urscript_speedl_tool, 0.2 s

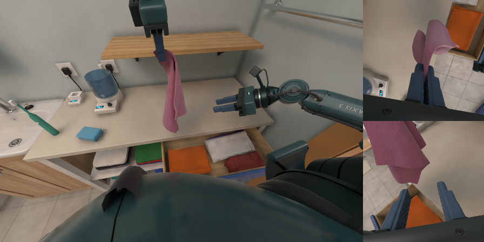R 139 306 348, -81 50 30, 39 8 92, 42. L -56 131 359, 2 98 21, 17 20 -96, 3. Base. Head -20 49. Camera 1397, 0 75 66, 100 0 0

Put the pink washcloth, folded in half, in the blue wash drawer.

speedl(in_tool([-0.019, -0.013, 0.005, 0.04, 0.10, -0.34]), a=5) # right
rq_move(158) # right
speedl(in_tool([0.000, 0.000, 0.000, 0.00, 0.00, 0.00]), a=5) # left
rq_move(252) # left
set_base([0.000, 0.000, 0.00])
set_head([0.00, 0.00])
